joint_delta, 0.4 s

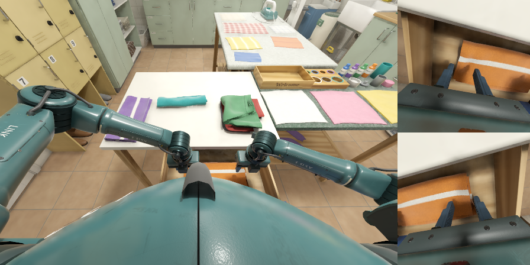R joints 35 47 -66 112 -131 82 -121, 362 -192 761, 4 3 -100, 0 -100 -3, 46. L joints 78 20 -118 104 -114 61 -86, 359 51 766, 5 -3 -100, 0 -100 3, 46. Torso joints 414. Base. Head 0 52. Camera 105 0 1335, 62 0 -78, 0 -100 0

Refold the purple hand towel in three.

R531522520565543556522501 L548520526563538539511500 B500500500
